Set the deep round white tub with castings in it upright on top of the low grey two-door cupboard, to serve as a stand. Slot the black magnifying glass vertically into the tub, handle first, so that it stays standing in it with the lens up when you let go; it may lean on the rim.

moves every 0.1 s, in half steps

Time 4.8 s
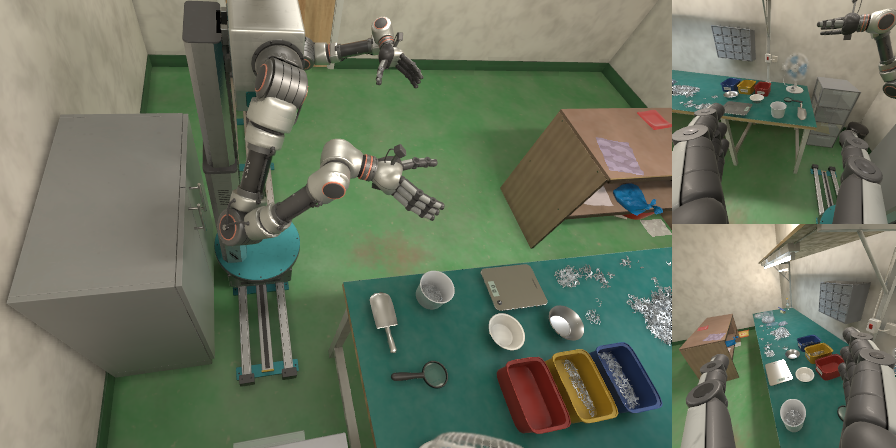C556 R579667398599512489489501401126t500425645i523574647m500574647r477574647e466721394 L582704547524520405403498475126t500576645i523426647m500426647r477426647e495731610

hold
B500497497
B500488490
B500476481
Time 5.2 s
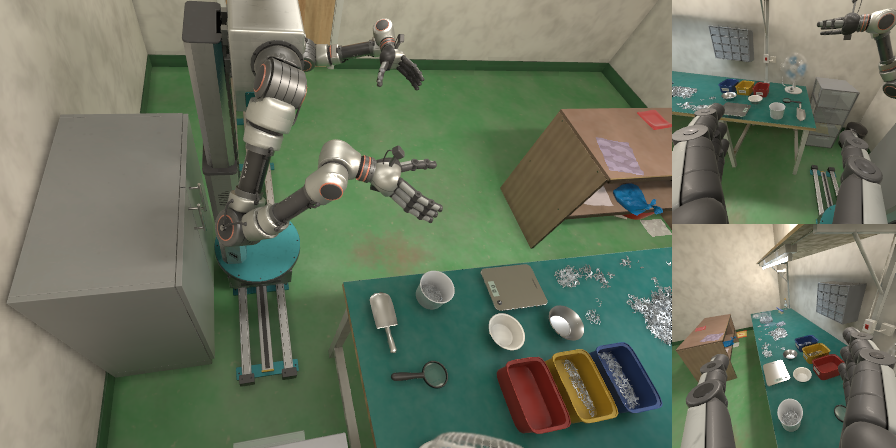C556 R577667394598512487487500401126t500425645i523574647m500574647r477574647e464721392 L583704543522520404403498477126t500576645i523426647m500426647r477426647e497731608

B501464472
B502453464
B503445457
B505440452
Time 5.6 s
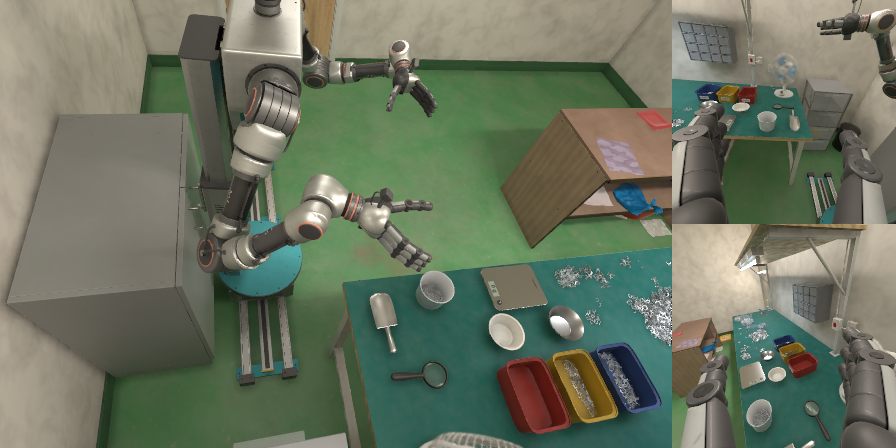C556 R567668359596512476475501403126t500425645i523574647m500574647r477574647e456721373 L590704506511520403401498489126t500576645i523426647m500426647r477426647e510731584

B507437450
B510436449
B512439450
B513443453
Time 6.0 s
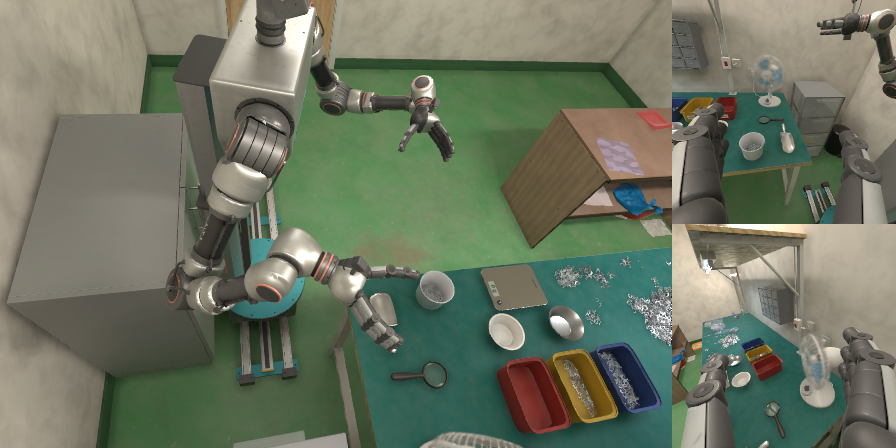C556 R551668316591512461461501408126t500425645i523574647m500574647r477574647e443721347 L596704458496520402400498504126t500576645i523426647m500426647r477426647e529731548

B514450459
B514459466
B511469473
B507480482
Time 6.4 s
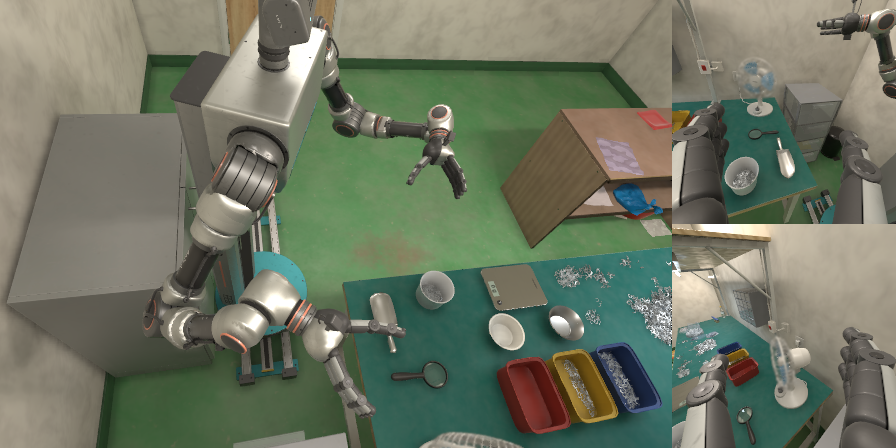C556 R540668291587512453452501412126t500425645i523574647m500574647r477574647e434721331 L599704428486521403401498514126t500576645i523426647m500426647r477426647e541731521

B503491492
hold
hold
hold
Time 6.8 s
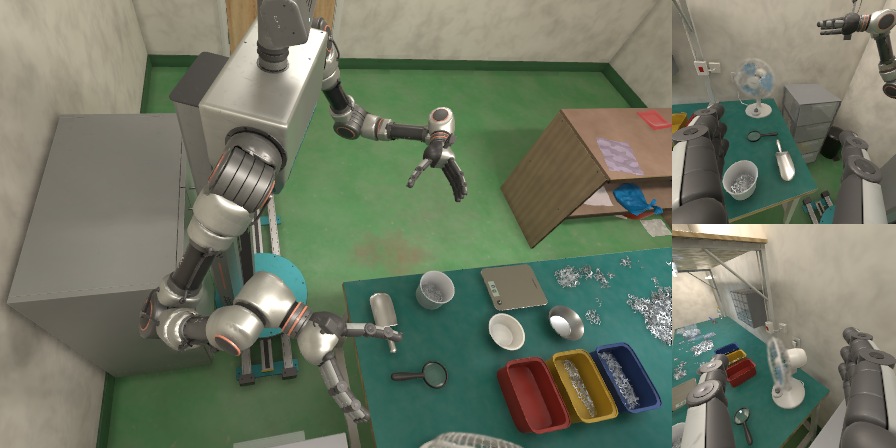C556 R539667291587512452452500413126t500425645i523574647m500574647r477574647e433721330 L599704427486520403401498514126t500576645i523426647m500426647r477426647e543731518

hold
hold
hold
hold
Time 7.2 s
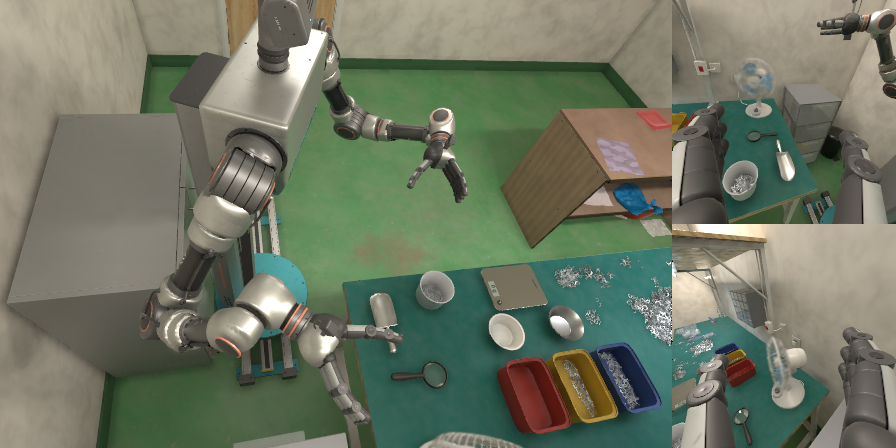C556 R539668290587512452451501413126t500425645i523574647m500574647r477574647e433721330 L599704426486520403401498514126t500576645i523426647m500426647r477426647e543731518

hold
hold
hold
R500508498e500508500 L500508498e500508500
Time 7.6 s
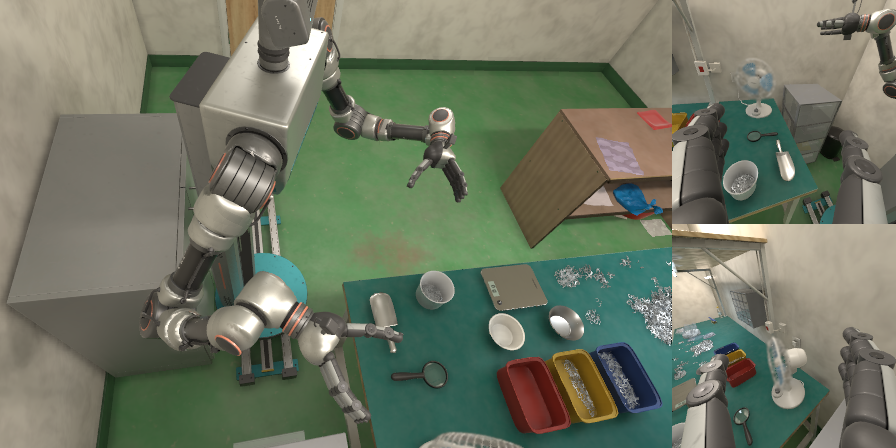C556 R539668290587512452451501413126t500425645i523574647m500574647r477574647e433721329 L599704427486520403401498514126t500576645i523426647m500426647r477426647e543731518

R500522498e500522500 L500522498e500522500
R500534500e500536500 L500534500e500536500
R500538502e500538498 L500536502e500540500
R500530500e500530498 L500528500e502532500
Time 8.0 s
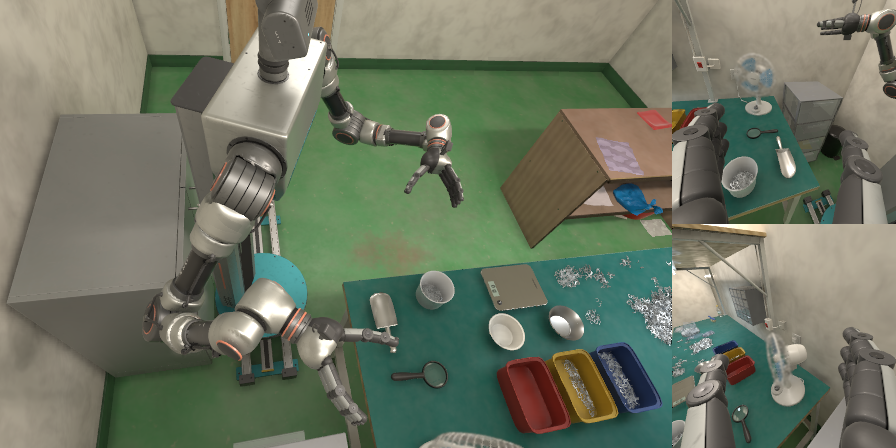C556 R539675290587512452451501413126t500425645i523574647m500574647r477574647e432728330 L599711427486520403401498514126t500576645i523426647m500426647r477426647e543737518

L500514500
R500502500
hold
hold
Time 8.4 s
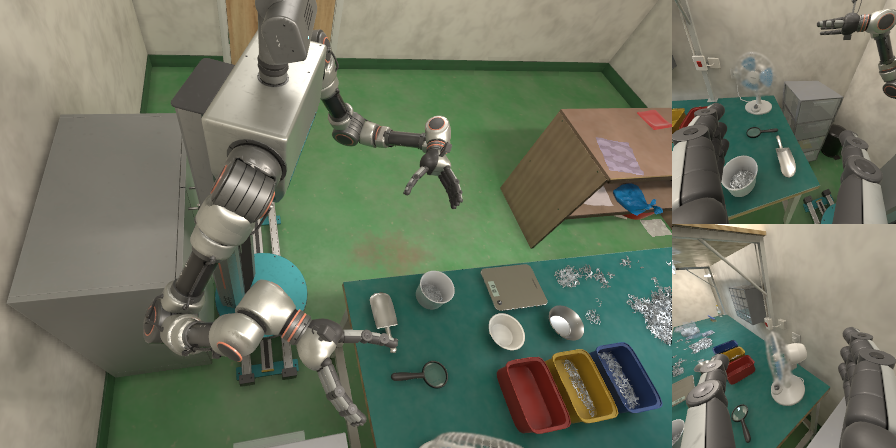C556 R539676290587512452451501413126t500425645i523574647m500574647r477574647e433730329 L599712427486520403401498514126t500576645i523426647m500426647r477426647e543739518

hold
hold
Ri500505498r500505498
Ri500514493r500514493
Ri500523487r500523487
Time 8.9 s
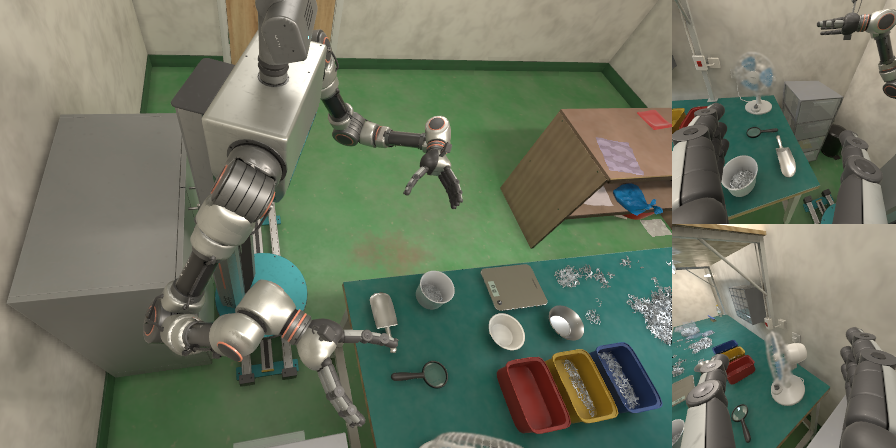C556 R539676290587512452451501413126t500425645i523579644m500574647r477579644e433730329 L599712427486520403401498514126t500576645i523426647m500426647r477426647e543739518

hold
Ri500513491r500513491
Ri500508493r500508493
hold
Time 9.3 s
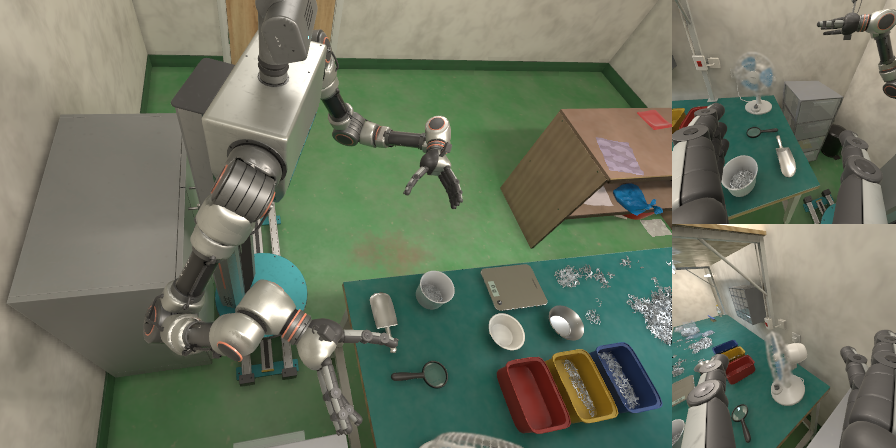C556 R539676290587512452451501413126t500424645i523599632m500574647r477599632e433730329 L599712427486520403401498514126t500576645i523426647m500426647r477426647e543739518

hold
R510514510500498504500t500503500m500498500e514512507 L502508500502498500500
R523528519500494508500t500508500m500492500e535528516 L504518498504494500500
R533542528503490512500t500512500i500501500m500488500r500501500e543534522 L506526498506492502500
